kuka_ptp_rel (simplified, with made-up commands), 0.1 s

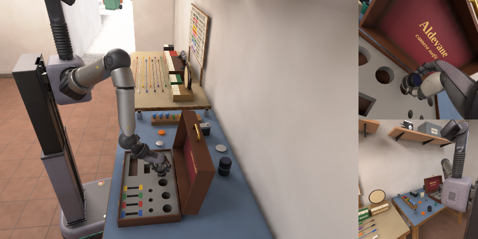R joints 135 31 -51 115 -51 47 33, 350 -495 94, 14 -5 -99, 89 -42 15, 32, tips 13 17 104, 20 62 105, 5 61 105, -9 36 47. Torso joints 833. Base. Camera 153 -1141 803, 32 77 -56, 93 -36 4

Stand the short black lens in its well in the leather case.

PTP_REL {A1 -0.04, A2 0.15, A3 0.05, A4 -0.22, A5 0.08, A6 -0.22, A7 0.22}
GRIP(16.7)
